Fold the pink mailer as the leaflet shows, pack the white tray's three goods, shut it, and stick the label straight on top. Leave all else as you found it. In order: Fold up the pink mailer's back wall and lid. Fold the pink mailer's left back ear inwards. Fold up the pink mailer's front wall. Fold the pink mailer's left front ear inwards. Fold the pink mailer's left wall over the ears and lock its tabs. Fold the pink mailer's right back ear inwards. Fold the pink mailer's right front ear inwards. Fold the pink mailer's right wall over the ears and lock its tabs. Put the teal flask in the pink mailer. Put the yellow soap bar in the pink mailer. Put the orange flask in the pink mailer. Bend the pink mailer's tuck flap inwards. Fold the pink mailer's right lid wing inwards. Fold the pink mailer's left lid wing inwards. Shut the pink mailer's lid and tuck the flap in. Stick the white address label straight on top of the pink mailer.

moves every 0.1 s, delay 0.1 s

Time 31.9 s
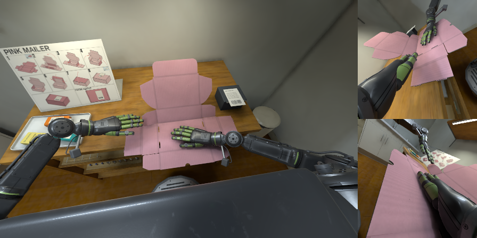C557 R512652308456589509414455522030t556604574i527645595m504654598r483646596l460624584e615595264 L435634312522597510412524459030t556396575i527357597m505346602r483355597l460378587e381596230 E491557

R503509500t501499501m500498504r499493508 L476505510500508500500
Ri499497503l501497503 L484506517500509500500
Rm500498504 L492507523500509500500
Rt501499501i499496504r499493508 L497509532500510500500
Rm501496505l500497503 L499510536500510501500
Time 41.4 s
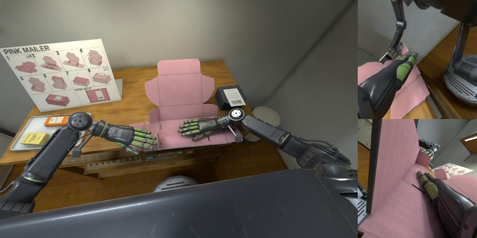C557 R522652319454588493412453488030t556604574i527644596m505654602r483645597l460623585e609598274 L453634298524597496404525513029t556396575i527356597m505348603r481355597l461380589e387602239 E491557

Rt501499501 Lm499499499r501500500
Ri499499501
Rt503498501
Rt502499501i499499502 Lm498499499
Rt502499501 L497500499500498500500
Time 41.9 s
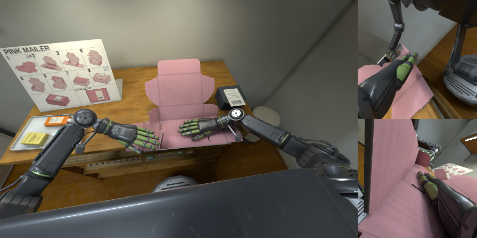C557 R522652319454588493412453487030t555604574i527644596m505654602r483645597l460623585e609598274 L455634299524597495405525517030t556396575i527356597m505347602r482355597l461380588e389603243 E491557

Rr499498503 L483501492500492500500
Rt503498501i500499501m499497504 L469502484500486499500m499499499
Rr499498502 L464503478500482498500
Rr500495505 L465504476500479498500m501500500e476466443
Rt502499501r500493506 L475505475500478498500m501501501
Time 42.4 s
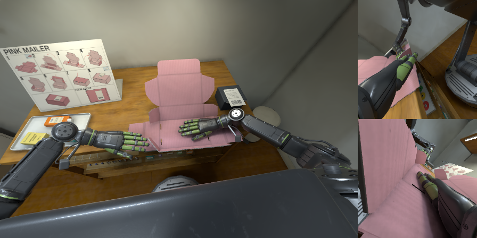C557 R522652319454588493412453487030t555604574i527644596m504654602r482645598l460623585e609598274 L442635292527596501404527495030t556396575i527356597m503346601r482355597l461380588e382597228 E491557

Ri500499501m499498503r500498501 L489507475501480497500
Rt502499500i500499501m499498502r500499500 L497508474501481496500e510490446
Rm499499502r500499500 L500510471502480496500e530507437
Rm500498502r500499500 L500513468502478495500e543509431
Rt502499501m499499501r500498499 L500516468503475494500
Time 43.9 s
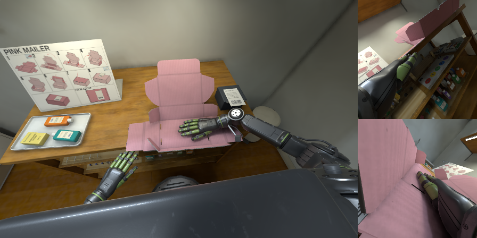C557 R522652319454589493412454488030t555604574i527644596m505654601r482646596l461623585e608598274 L442657276522586547464552422030t556396575i527356597m504347602r482355597l461379588e432600170 E491557

Ri500497503 L493479504499511500500e464493506
Ri500499501 L490476510499515501500e452494514
Ri500498501m500496504r500499501 L489475516499519501500
Rm500496505 L492474520498522501500
Rm500496504r500499502 L495475522498522502500m499499498
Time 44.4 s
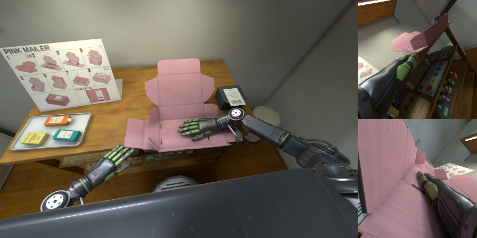C557 R522651319454589493412453487029t555604574i527643596m504653601r482645596l460623585e609598274 L438644282534587536441549436029t556396575i527356597m504348603r482355597l461379588e405597180 E491557

Ri500499501m500496505l501500500 L498476524498521503500
Rt501499502i500500501 L499477525497519503500m500498497
Rt500499502 L501477525497518503500i498500500m500499499
Rt502498501 L503477524497518504500i496500500
Ri500498503r501499501 L508478524498517504500
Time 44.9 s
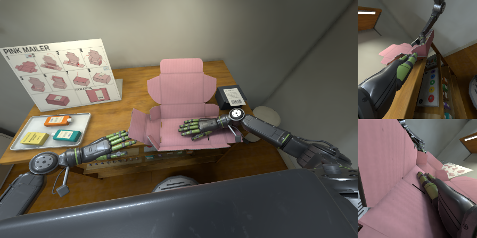C557 R522651319454588493412453488029t554604575i527644596m502653602r482646597l460623585e609598274 L438633292539590520420544459028t556396575i530357597m504349604r482355597l461379588e388596201 E491557

Rm503496505 L514479524498516505500i495500499m501498498
Rt502499501m504496504r501499500 L519481521498514505500i499500499m501497497
Rt503499501i500499501r501500499l499500500 L521483517498512506500m500497497
Rr501498501 L522487513498510506500m500496496
L524490511499509507500i501500500m499497496
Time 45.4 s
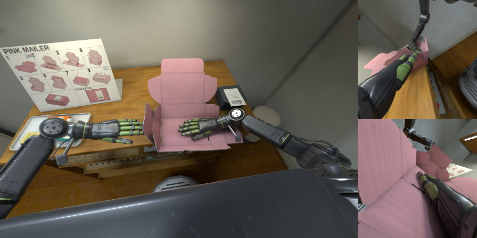C557 R522651319454588493412453489029t554604575i526644597m503653602r483645596l460623585e609598274 L446624302533594506408533481029t556396575i526357596m505347602r482355597l461379588e382596227 E491557

Rt503498501i501498502m504496505r500497502 L523492509499507506500
L520494507499505505500
R501509499501500498500r500497503 L506496504499503503500m499499499
R501509501501501498500r500499502 L488497502499501501500m498499499
R501509503501502498500t501499501i500498502m502496504r499498503 L470496500497499500500
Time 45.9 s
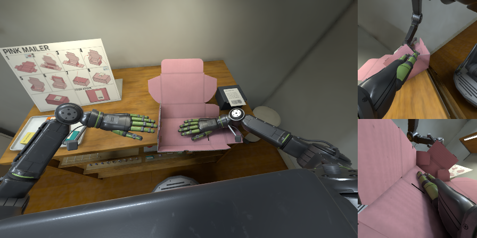C557 R521651319454588493412453489030t556604574i528644597m506654602r484644597l460623585e609598274 L451621305525597501404525491030t556396575i527357596m505345600r482355597l461379588e384598242 E491557

R500509506501503498500 L459496499496499500500m499500501
R500509509501504498500 L455494500495500500500
R500509510500504498500t500499501i498498502m499496504r498498503 L456494501494500499500
R501505507500503498500m498496504 L457492502492500500500m500500499
R501498503m497496504r498497504 L458490501489500500500e489479506
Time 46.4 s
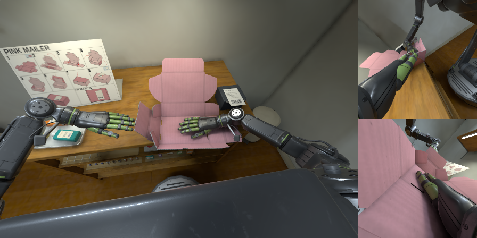C557 R521651322453588496412453492030t558603574i528643597m509653602r483644597l460623585e609598274 L431618305526596493404525488030t556396575i527357596m504345601r482355597l461379588e379591239 E491557

R501488500i498498503r498499502 L462488501489500500500m501499499
R501478498t496501501i498499502m496497504 L468489500490500501500m501499498
R503466496t498502500i500501499m498501499r500501498 L479493499493500501500m501498498l500501501
R506456495m499503497r501502498 L492496498m500500499l500498497
R508449495m500503496 L500498498499500500500m500501501
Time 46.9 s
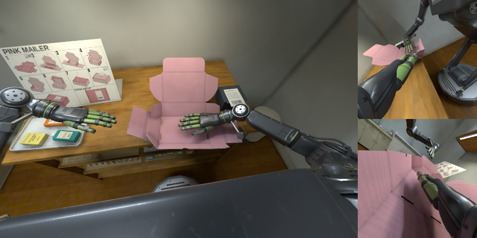C557 R522640321455589497411455493028t555603575i526642598m504650605r481643599l460623585e613593273 L414614304525594477404522484030t556396575i527357596m505345601r482355597l461380589e376584241 E491557

R509446495i501501499r501501499 Lm500501501
R509450496m500501499r500501499e516471500
R507459497r500501498
R505472498
R502487498
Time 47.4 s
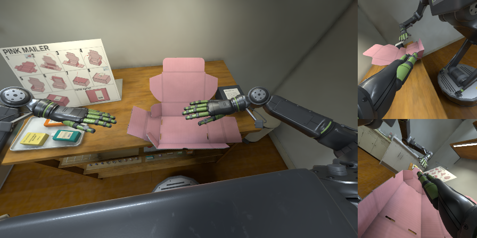C557 R526615320455589497411455493030t555604575i527643597m504653602r482645598l460623585e621579273 L415614304525594477404522484030t556396575i527357596m504347602r482355597l461379588e375584242 E491557

Rr500501498
hold
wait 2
Rr500503497
R501500500 L500499498
Rr500503496
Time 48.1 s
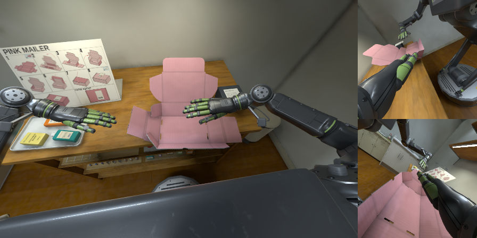C557 R527614319455589497411455493030t555604575i527643597m504653602r483645598l460623585e622578272 L415614303525594477404522484029t556396575i527357596m504347602r482355597l461379588e375584242 E491557

Rr500502497
Rr500500499
Rr500499501
B499501498
B494507489
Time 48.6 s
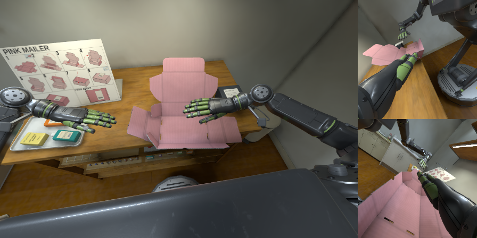C557 R527614320455589497411455493030t555604575i527643597m504653602r483645597l460623585e622578272 L415614303525594477404522484029t556396575i527357596m504347602r482355597l461379588e375584241 E491557

B485519473
B476531455
R496497494 B470540443
B468543438
B468543438
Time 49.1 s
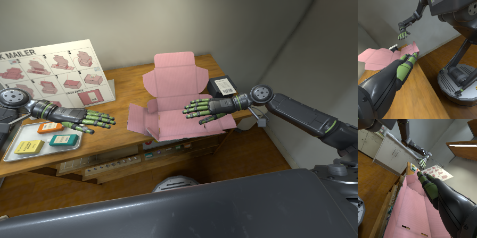C557 R526614319455589497411455493030t555604575i527643597m504653602r483645598l460623585e622578277 L414614303525594477404522484029t556396575i527357596m504347602r482355597l461379588e376584240 E491557

B472538444
B478529457
B487517474
hold
hold
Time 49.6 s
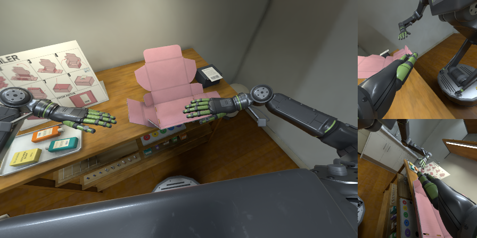C557 R528614320455589497411455493030t555604575i527643597m504653602r483645598l460623585e623578274 L415614304526594477404522484029t556396575i527357596m504347602r482355597l461379588e377584243 E491557

hold
hold
hold
hold
hold
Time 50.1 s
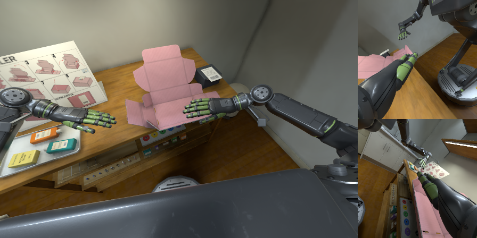C557 R527614319455589497411455493030t555604575i527643597m504653602r483645598l460623585e622578272 L415614303525594477404522484029t556396575i527357596m504347602r482355597l461379588e375584241 E491557

hold
hold
E501497
E504487
E507477
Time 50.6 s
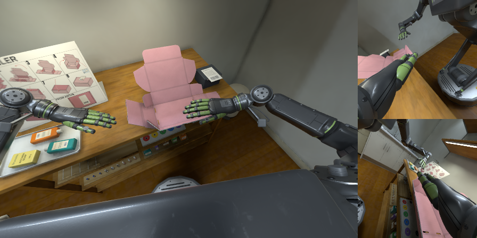C557 R527614319455589497411455494030t555604575i527643597m504653602r483645598l460623585e622578272 L415614303525594477404522484029t556396575i527357596m504347602r482355597l461379588e375584242 E492557

E507476
hold
hold
hold
hold
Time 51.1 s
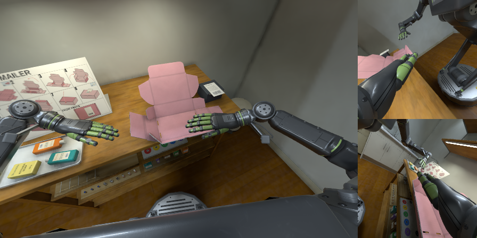C552 R529616317455589498411455496030t555604575i527643597m504653602r483645598l460623585e623580267 L417616304525594476403522487029t556396575i527357596m504347602r482355597l461379588e376586244 E493552

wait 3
Rt506497500i499499501
Rt525476510i498496504m500497503r500499501l501500500
Rt528443527i496493506m500493504r502496503l502500500
Rt505413538i495492507m500482506r503494504l505501499
Rt460400529i496491506m500482503r504489505l507502499
Rt434415506i498493504m500490500r503493502l507502499
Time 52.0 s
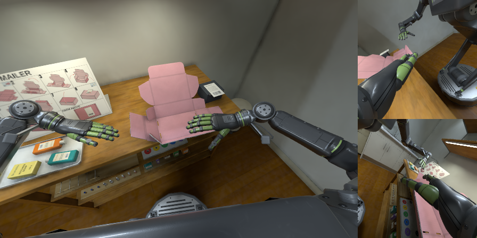C552 R529616317455589498411455496075t583550602i523636603m504643608r484640601l462623585e623580267 L417616304525594476403522487029t556396575i527357596m504347602r482355597l461379588e376586244 E493552

Rt449452494m500495499
Rt473477489r501498501l502500500
Rt491492493
Rt495496496r500498501
Rt498499498 Lt505503500i500501501
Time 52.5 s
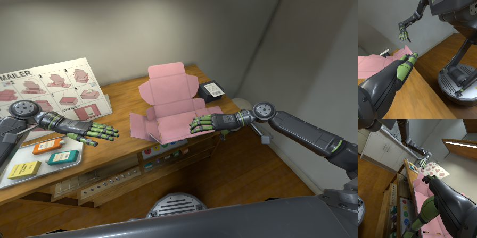C552 R529616317455589498411455496096t516465608i521629607m504630608r488632605l470624585e623580267 L417616304525594476403522487029t556396575i527357596m504347602r482355597l461379588e376586244 E493552

Lt525524510i498504504m500503502r501501501
Lt528557527i496509508m500509505r502502501l501497497
Lt504587538i495511509m500515505r504508505l504496496
Lt460600529i496509506m499518503r504509504l507496496
Lt434584507r503510504l507498497
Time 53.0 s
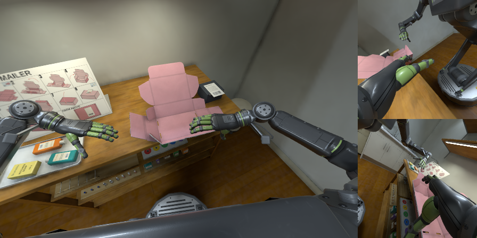C552 R529616317455589498411455496096t515464606i521629607m504630608r488631605l470624585e623580267 L417616304525594476403522487088t578467609i522367605m504360608r485361602l464377585e376586244 E493552

Lt449547495m500506500
Lt474523489
Lt491509492l501500500
Rt500501501i500499501m500499501r500498501l500499501 Lt496503496i500501501m500502501r500502501l501500501
R499497502500503499500t500508508i500488510m500488510r500488510l502489511 L500499502498498499500t498493506i500512510m500513510r500513510l503509510
